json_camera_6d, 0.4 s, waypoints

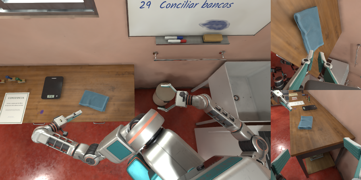R 169 48 899, -85 -8 53, 18 -97 15, 144. L -424 175 976, 52 -34 79, 53 -59 -60, 15. Camera 1942, 0 -31 -95
{"right": {"position": [0.169, 0.048, 0.899], "rotation": [-0.500, -0.219, -0.838, 0.179, -0.973, 0.148], "gripper": 0.144}, "left": {"position": [-0.424, 0.175, 0.976], "rotation": [-0.671, -0.731, 0.127, 0.532, -0.593, -0.605], "gripper": 0.015}}

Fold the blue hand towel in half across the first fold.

{"right": {"position": [0.169, 0.048, 0.899], "rotation": [-0.500, -0.219, -0.838, 0.179, -0.973, 0.148], "gripper": 0.144}, "left": {"position": [-0.324, 0.206, 1.098], "rotation": [-0.532, -0.806, 0.259, 0.464, -0.533, -0.708], "gripper": 0.015}}
